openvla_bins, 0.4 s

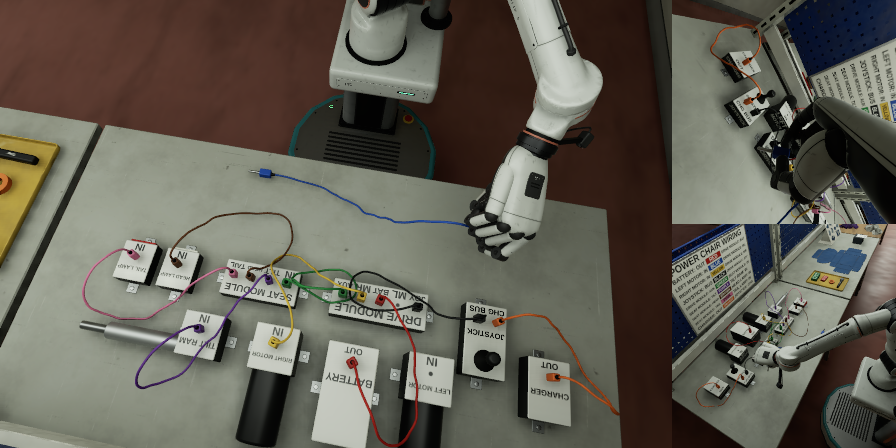R 269 19 812, -43 39 81, -1 90 -44, 3, tips 25 48 153, 27 82 156, 9 64 89, -14 61 79, -31 59 72. Base. Camera 1790, 1 -37 -93

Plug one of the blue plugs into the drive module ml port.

86 150 105 123 73 135 0 128 128 128 128 128 128 128 128 128 128 128 128 128 128 128 128 128 128
